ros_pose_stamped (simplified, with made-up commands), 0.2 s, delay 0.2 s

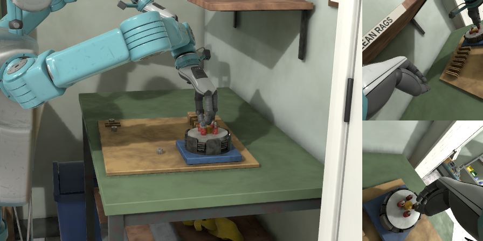R 548 -310 114, 0 0 -100, 6 -100 0, 9, tips 16 34 125, 24 57 125, 6 59 126. L 642 114 234, 13 -11 -98, -74 66 -17, 1, tips 16 -35 124, 16 -59 125, 7 -43 74. Base. Camera -154 -1614 561, 42 86 -29, 90 -44 1
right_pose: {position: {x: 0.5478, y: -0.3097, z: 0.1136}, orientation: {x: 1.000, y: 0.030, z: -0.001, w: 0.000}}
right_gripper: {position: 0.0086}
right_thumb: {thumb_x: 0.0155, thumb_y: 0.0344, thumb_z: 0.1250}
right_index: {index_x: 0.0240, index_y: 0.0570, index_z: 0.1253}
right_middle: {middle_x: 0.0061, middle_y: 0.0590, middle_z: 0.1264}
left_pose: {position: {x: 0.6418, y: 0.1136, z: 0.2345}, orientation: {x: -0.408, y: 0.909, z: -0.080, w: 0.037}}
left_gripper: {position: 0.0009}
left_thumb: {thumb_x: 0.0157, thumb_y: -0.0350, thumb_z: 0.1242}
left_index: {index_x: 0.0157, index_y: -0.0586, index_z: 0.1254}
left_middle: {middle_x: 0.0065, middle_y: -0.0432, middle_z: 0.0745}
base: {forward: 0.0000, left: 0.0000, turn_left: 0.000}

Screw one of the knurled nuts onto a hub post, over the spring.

right_pose: {position: {x: 0.5464, y: -0.3101, z: 0.1190}, orientation: {x: 0.914, y: 0.406, z: 0.002, w: -0.006}}
right_gripper: {position: 0.0000}
right_thumb: {thumb_x: 0.0152, thumb_y: 0.0378, thumb_z: 0.1244}
right_index: {index_x: 0.0236, index_y: 0.0565, index_z: 0.1258}
right_middle: {middle_x: 0.0061, middle_y: 0.0510, middle_z: 0.1224}
left_pose: {position: {x: 0.6409, y: 0.1139, z: 0.2350}, orientation: {x: -0.408, y: 0.909, z: -0.080, w: 0.037}}
left_gripper: {position: 0.0014}
left_thumb: {thumb_x: 0.0156, thumb_y: -0.0344, thumb_z: 0.1243}
left_index: {index_x: 0.0156, index_y: -0.0587, index_z: 0.1254}
left_middle: {middle_x: 0.0068, middle_y: -0.0433, middle_z: 0.0740}
base: {forward: -0.0002, left: 0.0000, turn_left: 0.000}
